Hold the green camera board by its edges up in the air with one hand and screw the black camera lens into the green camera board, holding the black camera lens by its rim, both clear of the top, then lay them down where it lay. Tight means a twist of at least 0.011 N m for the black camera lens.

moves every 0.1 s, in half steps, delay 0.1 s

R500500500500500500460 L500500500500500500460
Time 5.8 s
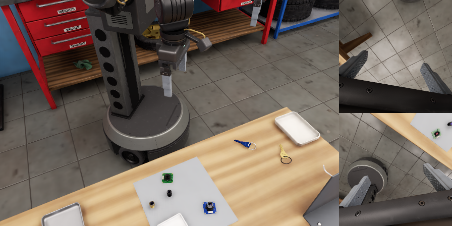C545 R501616396500600500464500407110e440533401 L579616488500600500535500594110e545530547

R497506492500494500460 L490504497496496501460
R495516475500484500460e501494504 L475510489490488503460
R492528457500468500460e504496503 L460516483479476505460
R489534444500452500462 L449518475470466510461
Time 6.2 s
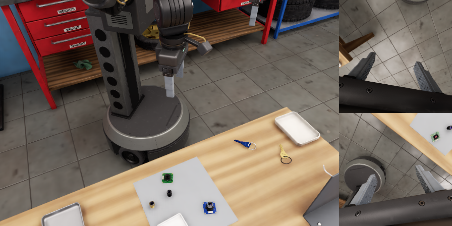C545 R500619391500600500475500403066e441532401 L574618486499600493528507596065e549529551

R489542434500434500500 L441520472462456515500
R488546428498420500500 L436522467457450522500
R486548423498408500500 L434520465452446530500
R486548423498402500500 L434518465449444537500
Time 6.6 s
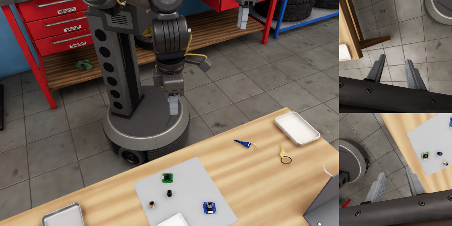C545 R497628377500600500529500404042e443536399 L562622479492593463491536593041e563535565

R486548423500402500500 L438516467450446544500
R486548423500400500500 L439514470451448548500
R488552424498402498500 L439514470452452554500e560606546
R488554428498408498500 L439512470452458558500e553622537
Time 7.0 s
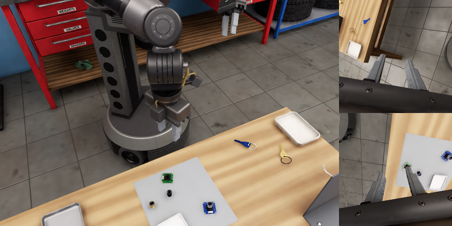C545 R495638361500600501583501445042e449541396 L549625473485570430446553565041e577553577

R488560440498420500500 L439512472453462562500
R492562457498434500500 L439512472453468564500
R496566473498450500500 L439516472455474567500
R500562488498468498500 L439516470457480567500
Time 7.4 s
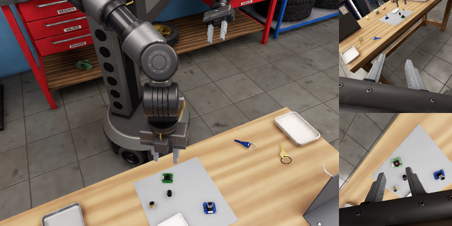C545 R493651351500600500599500490042e456548393 L537627467480536409413536533041e585586581

R500556498500484498500 L446518467461486561500
R500546500500494500500 L455522462467490554500e460670485
R500532500 L469522460472494541500e457628478
L483522463480498530500
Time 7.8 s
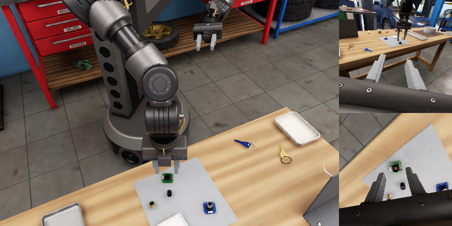C545 R493661351499600500600501498042e458553391 L528631459480507402402506521041e578618579

R500504500 L491514477488500517500
L495506491493500507500
hold
hold
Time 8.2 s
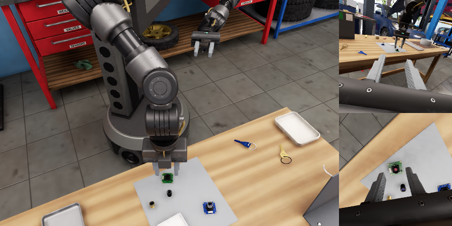C545 R493661351500600500600500497042e458554391 L527633456480500402402500520041e575626577

hold
R500510502
R500520502
R500528500
R500526498
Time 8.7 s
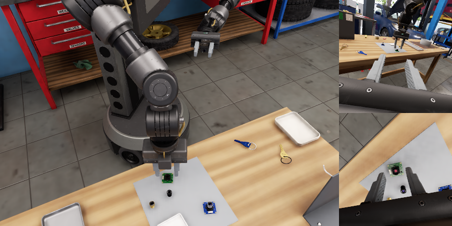C545 R493664351500600500600500497042e459556390 L527633456480500402402500520041e575626577

R498522500
R500516500500500498497
R500508500500500500496
hold
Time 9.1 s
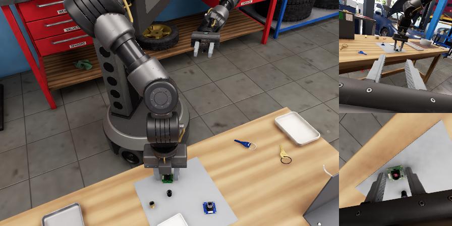C545 R493668351500600500600500497042e459558389 L527633456480500402402500520041e575626577

R500502500500500500497
hold
R500500500500500500497
hold
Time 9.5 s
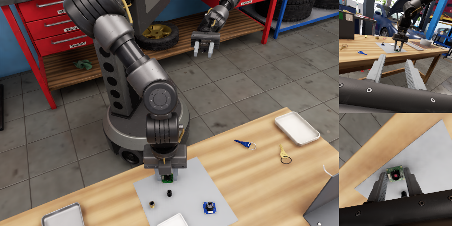C545 R493668350500600500600500497032e459559389 L526633456480500402402500520041e575626577

R500500500500500500497
hold
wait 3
R500486500500500500496
R502470502
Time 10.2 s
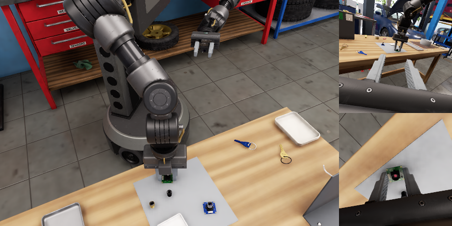C545 R493668350500600500600500497032e459558389 L527633456480500402402500520041e575626577

R503446506500500500505
R504432513500498500500
R510426532500488502500
R518432559500476502500
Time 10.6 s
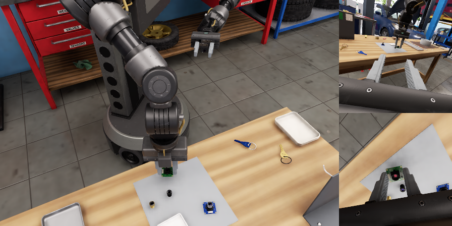C545 R493657352501600500600499498031e456549392 L527633456480500402402500520041e575626577

R530448589500460500500
R539464612500448500500
R544474625502436500500
R545476631502430502500
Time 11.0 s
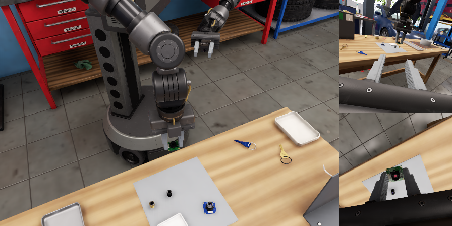C545 R500647371500600499596500528031e456537399 L526633456479500402402500521041e575626577

R545476631502426500500e521470523
R547476633502422500500e515486512
R545476631502422500500e520498505
R543478627502428500500e532504504 L499500496
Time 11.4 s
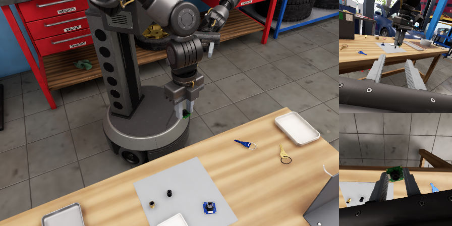C545 R509642398500600499568501573031e461533402 L527633456480500402402500520041e575626577

R544478623502436500500e540508503 L498502486
R541480618502444500500e548514502 L496506473
R535482602502456500500e548516504 L491508458
R529486583502470500500e547510510 L489510450
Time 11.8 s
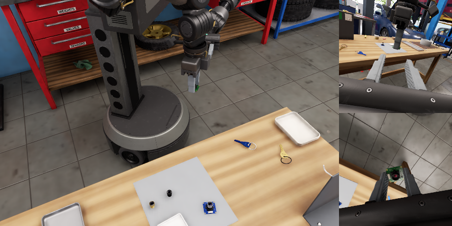C545 R518638422500600499531501595031e470534404 L526634452479499402402500521041e573626572

R522490561502484500500e537508509 L490508456
R516492545e528508504 L494506467
R509496525e514510498 L496504483
R503498508500500500500
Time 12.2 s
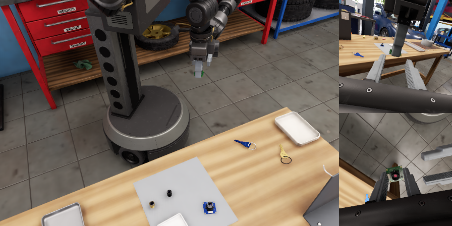C545 R522636434500600500521500598031e476536405 L524636444480499402402500520041e570627566

hold
hold
R500500500
L499500490
L496500473
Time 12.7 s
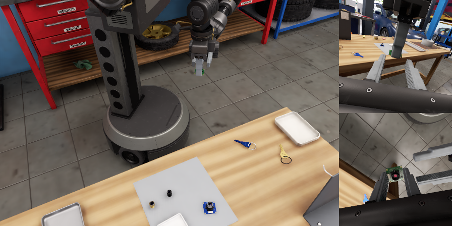C545 R522636434500600500520500598031e476536405 L524636444480500402402500520041e570627565

L491500458
L488500452
L490498456
L492498467
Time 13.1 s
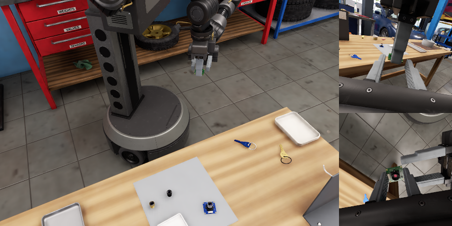C545 R522636434500600500520500598031e476536405 L522636435479500402402500521041e566627558

L497498479
hold
hold
hold
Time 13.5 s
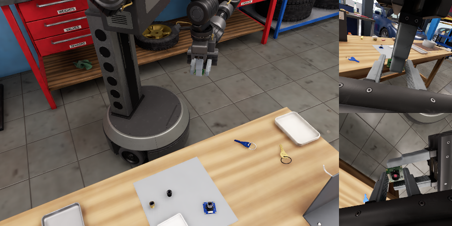C545 R522636434500600500520500598031e476536405 L522636432480500402402500520041e565627555

L500500500500500500497
L500500500500500500496
hold
L498500502500500500497
hold
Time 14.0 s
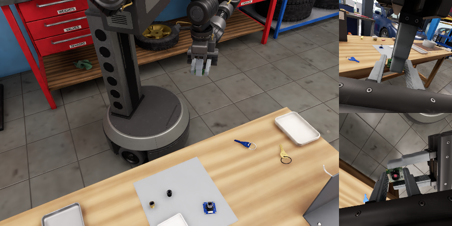C545 R522636434500600500520500598031e476536405 L522636432480500402402500520034e565627555

L500500500500500500497
hold
L500500500500500500497
hold
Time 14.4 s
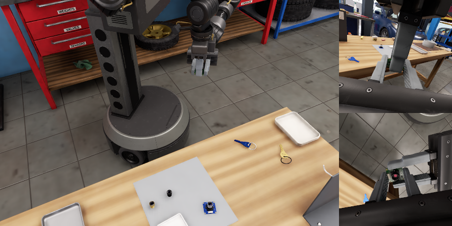C545 R522636434500600500520500598031e476536405 L521636432480500402402500520031e565627555

hold
hold
hold
R500500500500500500510 L500500500500500500494
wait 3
R498486498
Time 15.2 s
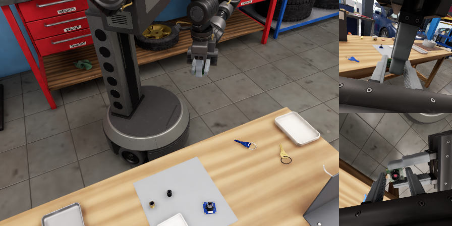C545 R522636434500600500520500598041e476536405 L521636432480500402402500520031e565627555

R499464494
R492458473500498498500
R482472437500494500500
R471496401500486500500
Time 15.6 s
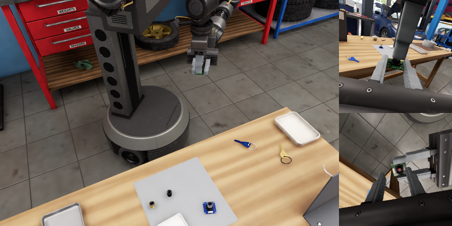C545 R520629428500600500519500598041e469534403 L521636432480499402402500520031e565627555

R466514376500474500500
R462524366500466500494e431546458
R460526363498460500500e440546466
R460526363498454500494e449542473
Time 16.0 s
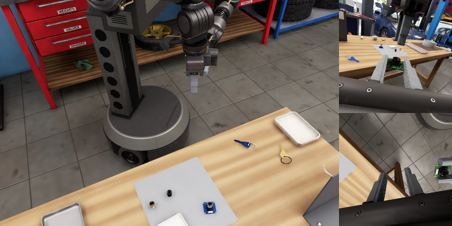C545 R514633405500600501501499600035e458540397 L521636432480500402402500520031e565627555

R460526361498450500500
R460528359498450502497
R461528357498450500500
R460526359498452500500
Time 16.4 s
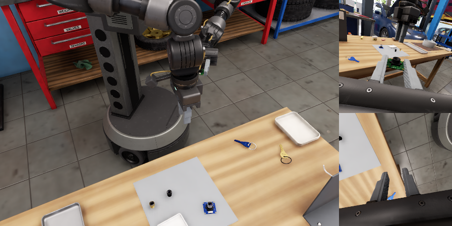C545 R505639374500600501463499593028e449548392 L521636432480500402402500520031e565627555

R460524361496454499500
R460530363496458499500
R463538370496466499500
R471552397498476502500
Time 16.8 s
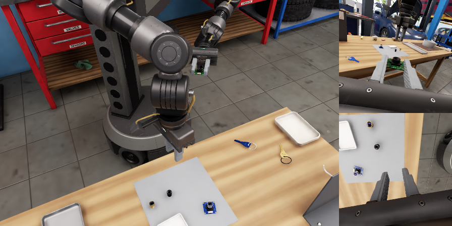C545 R496645347500600501438500579028e456553391 L521636432480500402402500520031e565627555

R484568435498486502500
R494570469
R497558490
R500536498
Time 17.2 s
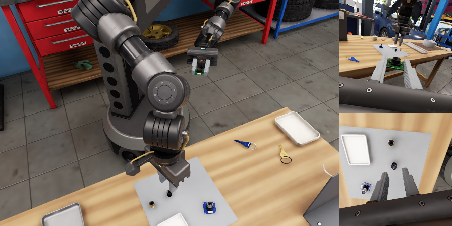C545 R494658338499600501434499575028e462563389 L521636431480500402402500520031e565627555

R502516500
R502504500
hold
hold
R500512500
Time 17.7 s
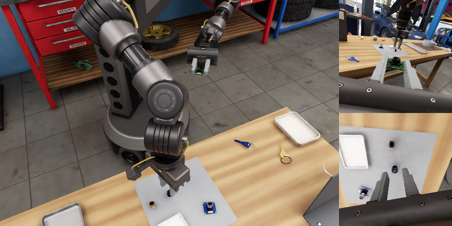C545 R494660338500600500434500575028e462564388 L521636432480500402402500520031e565627555

R500524500
R500526498
R500520498
R500510500
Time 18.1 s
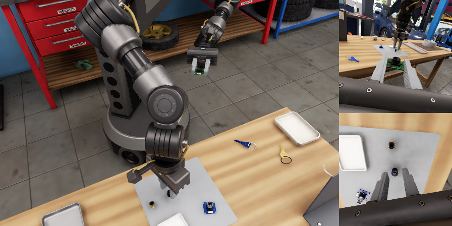C545 R494665337500600500434500575028e463567388 L521636432480500402402500520031e565627555

R500504502
hold
R500500500500500500497
R500500500500500500496
